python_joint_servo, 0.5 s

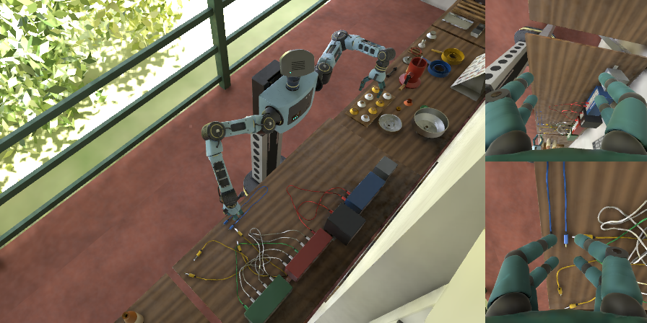R joints 46 124 -87 105 111 -54 -28, 189 -596 940, 0 5 -100, 100 3 0, 22, tips 19 -20 131, 19 19 131, -19 19 131, -19 -19 131. L joints 86 111 -67 121 116 -99 -155, 297 408 1136, 4 -26 -96, 98 17 -1, 88, tips 19 52 131, 19 -52 131, -19 -52 131, -19 52 131. Torso joints 759. Base. Camera 774 -1025 2594, -40 35 -85, 72 70 -5
right.servo_j([0.810, 2.173, -1.514, 1.830, 1.937, -0.934, -0.495])
right.gripper.move(0.022)
right.move_thumb(0.019, -0.020, 0.131)
right.move_index(0.019, 0.019, 0.131)
right.move_middle(-0.019, 0.019, 0.131)
right.move_ring(-0.019, -0.019, 0.131)
left.servo_j([1.493, 1.943, -1.169, 2.120, 2.028, -1.730, -2.702])
left.gripper.move(0.088)
left.move_thumb(0.019, 0.052, 0.131)
left.move_index(0.019, -0.052, 0.131)
left.move_middle(-0.019, -0.052, 0.131)
left.move_ring(-0.019, 0.052, 0.131)
torso.move(0.759)
base.move(0.000, 0.000, 0.000)

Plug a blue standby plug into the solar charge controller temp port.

right.servo_j([0.797, 2.026, -1.635, 1.732, 1.917, -0.795, -0.495])
right.gripper.move(0.023)
right.move_ring(-0.019, -0.020, 0.132)
left.move_thumb(0.019, 0.053, 0.132)
left.move_index(0.019, -0.052, 0.132)
left.move_ring(-0.019, 0.053, 0.131)
